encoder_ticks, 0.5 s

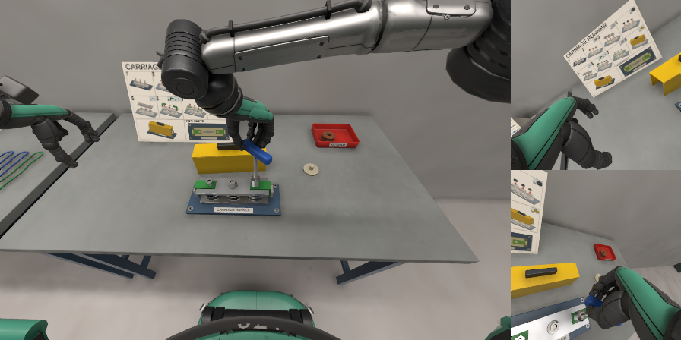R joints 119 9 -100 100 82 -104 129, 450 30 1023, 0 1 -100, 74 -67 0, 14, tips 16 31 124, 22 60 126, 4 60 125, -13 60 122, -27 56 109. L joints 103 103 -85 125 75 -68 34, 426 417 1017, 0 0 -100, -99 -16 0, 72, tips 15 -3 124, 24 -90 125, 6 -90 125, -10 -40 66, -22 -39 59. Torso joints 240. Base. Camera 138 2 1288, 65 2 -76, 2 -100 0
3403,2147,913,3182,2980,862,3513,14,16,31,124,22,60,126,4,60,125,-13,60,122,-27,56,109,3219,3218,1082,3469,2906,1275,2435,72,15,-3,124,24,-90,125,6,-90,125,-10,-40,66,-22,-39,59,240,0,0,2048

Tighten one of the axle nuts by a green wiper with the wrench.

3438,2112,866,3109,3075,840,3621,17,15,30,125,22,61,126,4,61,125,-13,62,122,-27,57,109,3220,3219,1084,3470,2907,1274,2434,72,15,-3,124,24,-90,125,6,-90,125,-10,-40,66,-21,-39,59,239,0,0,2048
